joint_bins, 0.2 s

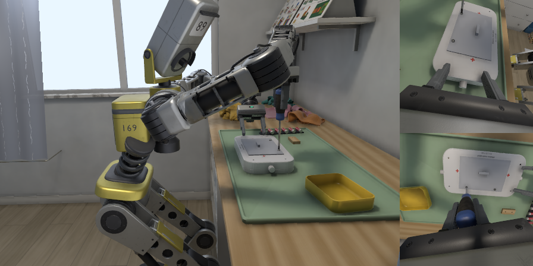R joints 118 22 -86 88 116 -104 -127, 409 -59 208, 0 0 -100, -29 96 0, 29. L joints 111 70 -115 120 135 -50 -60, 367 142 63, 0 -75 -66, -100 0 0, 70. Torso joints 231. Base. Camera 136 -999 383, 1 96 -27, 100 -2 -2

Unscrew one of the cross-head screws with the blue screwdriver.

128 128 128 128 128 128 127 1 128 128 128 128 128 128 128 162 128 128 128 128
